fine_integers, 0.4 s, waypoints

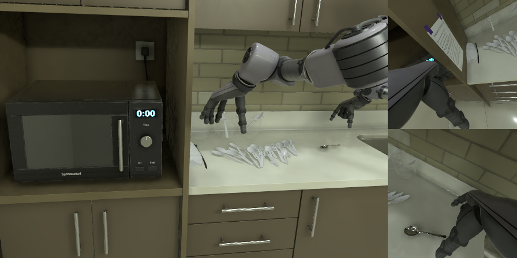R 527 -400 118, 10 24 -96, 92 -40 -1, 71, tips 15 -12 123, 26 104 125, 5 44 81, -11 40 81, -27 38 82. L 435 450 272, 0 0 -100, -100 0 0, 96, tips 15 12 123, 26 -105 124, 5 -106 125, -16 -106 122, -40 -102 103. Base. Camera -266 1184 574, 72 -62 -30, -64 -76 4
52732,-39981,11769,-24902,-16223,-3294,7141,1503,-1214,12303,2580,10423,12455,500,4431,8111,-1100,4036,8136,-2675,3827,8203,43483,45015,27187,22199,-22225,4,9600,1503,1197,12309,2592,-10543,12444,500,-10619,12530,-1612,-10633,12168,-3972,-10202,10318,0,0,0

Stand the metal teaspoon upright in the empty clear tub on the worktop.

52732,-39981,11569,-24859,-16247,-3333,6757,1502,-972,12350,2532,9890,12546,500,4344,7518,-1124,3981,6601,-2685,3799,5993,43486,45016,27191,22199,-22226,4,9600,1500,1194,12310,2591,-10540,12445,500,-10616,12531,-1612,-10633,12168,-3972,-10201,10319,-17,14,3
